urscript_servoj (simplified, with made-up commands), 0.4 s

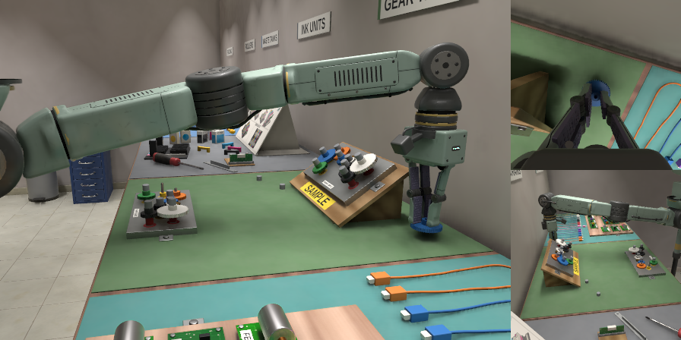R joints -18 102 93 42 80 97 140, 911 -45 863, 0 -1 -100, 26 -97 1, 14. Torso joints 568. Base. Camera 484 -638 1102, 21 95 -23, 98 -21 0
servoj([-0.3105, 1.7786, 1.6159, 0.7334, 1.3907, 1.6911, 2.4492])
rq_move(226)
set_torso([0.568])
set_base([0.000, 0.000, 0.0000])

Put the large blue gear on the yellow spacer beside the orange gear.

servoj([-0.6167, 1.8470, 1.5475, 1.2662, 1.3067, 1.6707, 2.2124])
rq_move(255)
set_torso([0.567])
set_base([0.000, 0.000, 0.0001])
